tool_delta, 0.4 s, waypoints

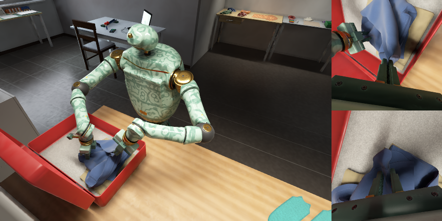R -412 850 595, -17 98 -3, -12 1 99, 18. L -215 713 522, -56 83 4, 73 51 -46, 3. Base. Camera 895, 2 65 76, 100 -3 0

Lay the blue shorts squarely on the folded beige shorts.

R500500502499500500493 L500500500500500500498 B500500500
